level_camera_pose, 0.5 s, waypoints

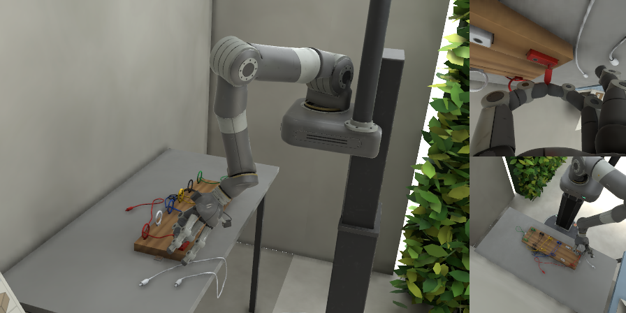R -136 781 1292, -70 69 -19, 25 -1 -97, 0, tips 0 -11 158, 30 92 177, 0 7 160, -30 92 177. Base. Camera 851, 2 37 93, 100 -6 0
R466695573430569481525499403000t500500500i500500500m500500500r500500500 B500500500

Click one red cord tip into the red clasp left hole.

R469696574424562480525500403000t500507496i500516492m500488493r500516492
